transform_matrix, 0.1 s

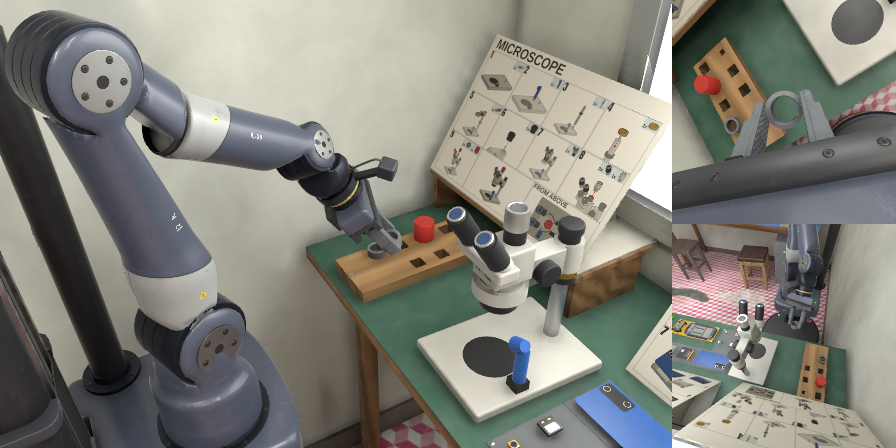R 399 63 190, 56 -8 -82, -33 -93 -14, 35. Base. Camera -2 -611 766, 34 75 -57, 89 -45 -6
matrix: 0.759 -0.328 0.563 0.399 -0.348 -0.934 -0.076 0.063 0.551 -0.138 -0.823 0.190; gripper: 0.035
base: 0.000 0.000 0.000

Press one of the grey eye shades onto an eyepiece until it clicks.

matrix: 0.671 -0.450 0.590 0.391 -0.469 -0.873 -0.133 0.037 0.575 -0.187 -0.797 0.214; gripper: 0.000
